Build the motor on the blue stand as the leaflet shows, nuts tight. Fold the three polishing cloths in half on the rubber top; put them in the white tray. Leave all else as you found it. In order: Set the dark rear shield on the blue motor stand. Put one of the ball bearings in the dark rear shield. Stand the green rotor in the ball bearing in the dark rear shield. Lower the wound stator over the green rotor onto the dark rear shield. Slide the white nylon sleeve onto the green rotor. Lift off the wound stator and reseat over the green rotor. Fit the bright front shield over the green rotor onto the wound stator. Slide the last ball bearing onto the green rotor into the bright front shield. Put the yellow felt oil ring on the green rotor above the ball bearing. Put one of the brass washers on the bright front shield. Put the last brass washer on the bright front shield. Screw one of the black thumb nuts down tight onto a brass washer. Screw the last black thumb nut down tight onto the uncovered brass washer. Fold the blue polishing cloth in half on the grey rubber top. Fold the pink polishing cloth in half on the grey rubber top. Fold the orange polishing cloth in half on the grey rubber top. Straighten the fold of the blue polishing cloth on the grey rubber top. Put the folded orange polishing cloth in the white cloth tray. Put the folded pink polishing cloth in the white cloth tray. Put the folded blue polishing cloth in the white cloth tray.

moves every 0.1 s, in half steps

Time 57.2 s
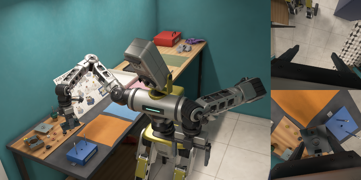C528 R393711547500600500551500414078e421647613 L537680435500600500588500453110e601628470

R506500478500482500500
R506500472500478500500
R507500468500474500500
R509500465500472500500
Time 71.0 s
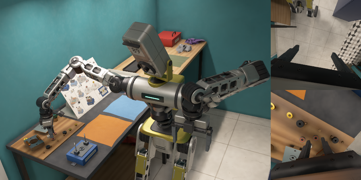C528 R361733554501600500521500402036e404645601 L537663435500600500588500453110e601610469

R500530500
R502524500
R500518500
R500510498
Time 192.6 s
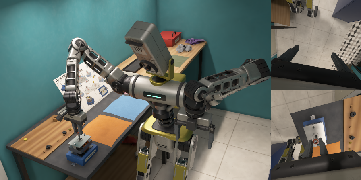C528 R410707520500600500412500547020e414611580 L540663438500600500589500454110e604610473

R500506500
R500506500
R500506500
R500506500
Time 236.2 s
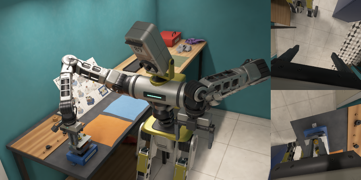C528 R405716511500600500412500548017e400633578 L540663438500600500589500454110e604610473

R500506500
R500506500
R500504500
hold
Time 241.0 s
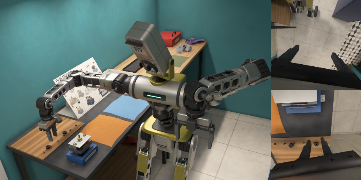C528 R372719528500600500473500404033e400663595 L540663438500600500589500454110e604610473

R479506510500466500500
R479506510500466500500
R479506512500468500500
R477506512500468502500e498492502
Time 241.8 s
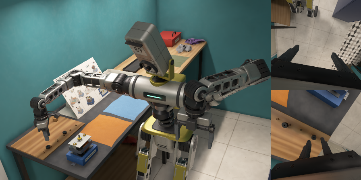C528 R363721533500600499523499403033e400662595 L540662438500600500589500454110e604610473

R481508510500472500500
R485512509500474500503
R487526507500478500500
R490540505502484502500
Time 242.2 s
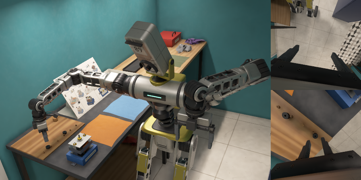C528 R359726535500600500540500408036e399659594 L540663438500600500589500454110e604610473

R492546503500490502500
R498546500
R500542500
R498536500
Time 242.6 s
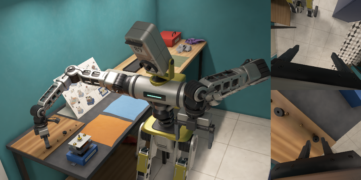C528 R359735536500600500543500410036e398654591 L540663438500600500589500454110e604610473

R498528498500500500500
R500522498
R500514500
R500508500
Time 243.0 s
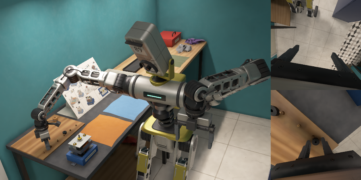C528 R359739535500600500543500410036e397652587 L540663438500600500589500454110e604610473

R500504500
hold
hold
R500500500500500500493
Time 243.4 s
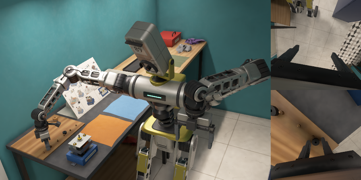C528 R359740535500600500543500410031e397652587 L540663438500600500589500454110e604610473

hold
R502500500
hold
hold
hold
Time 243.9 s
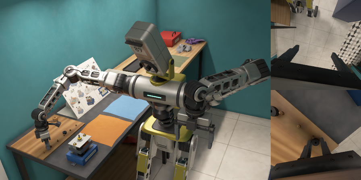C528 R359740535500600500543500410029e397652587 L540663438500600500589500454110e604610473

R500500500500500500492
hold
R500500500500500500492
hold
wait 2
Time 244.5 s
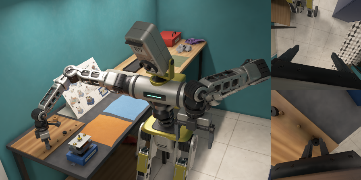C528 R359740535500600500543500410023e397652587 L540663438500600500589500454110e604610473

R500494500
R500488500
R500480500
R500472500
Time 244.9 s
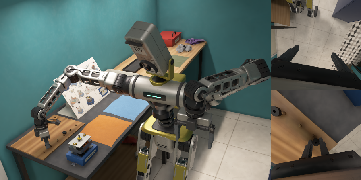C528 R359737535500600500543500410023e398653589 L540663438500600500589500454110e604610473

R500464500
R500460502
R502450500e506524521
R504444500e506540521
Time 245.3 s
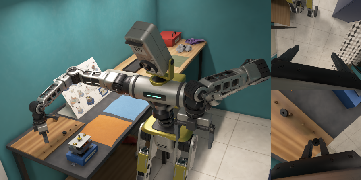C528 R359726535500600500543500410023e399656593 L540663438500600500589500454110e604610473

R510440495500492500500e505542514
R519442491500484500500e501528508
R529452486502478500500
R538468483502474498500
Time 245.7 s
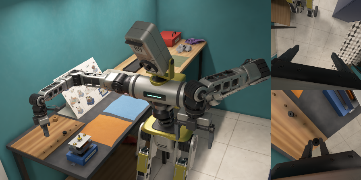C528 R363716533500600500552500415023e400662595 L540662438500600500589500454110e604610473

R542476479500470498500
R542480479500468500500
R542480479500468500500
R542480477500468498500
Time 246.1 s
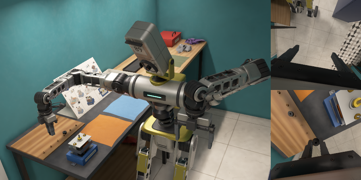C528 R373710528500600500573500432023e400661595 L540663438500600500589500454110e604610473

R544480477500470498500
R544482479500470500500
R542482479498470500500
R542484477498472500500
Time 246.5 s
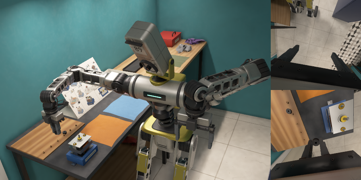C528 R382706523500600500587500450023e399655594 L540663438500600500589500454110e604610473

R546488476500474500500e499464488
R550492474500476498500e498464480
R550494472500478498500
R548498474500480500500
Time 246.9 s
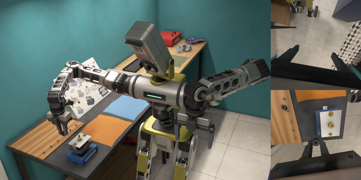C528 R393705518500600501594500466023e399646590 L540662438500600500589500454110e604610473

R546500476498484500500
R542500479498488498500
R536500483500488498500
R529502484500490500500
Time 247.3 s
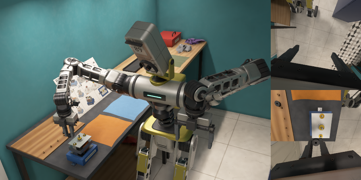C528 R402705513500600500597500476023e399640585 L540662438500600500589500454110e604610473

R523500486500492500500
R519500491500494500500
R512500495
R508500495498498500500
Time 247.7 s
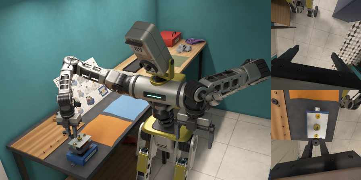C528 R405705512500600500598500479023e399637582 L540663438500600500589500454110e604610473

hold
hold
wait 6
R500502500
R498504502
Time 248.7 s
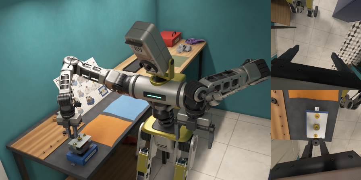C528 R406705511500600500598500480023e399637582 L540663438500600500589500454110e604610473

R498508502
R500510500
R500514500
R500516500
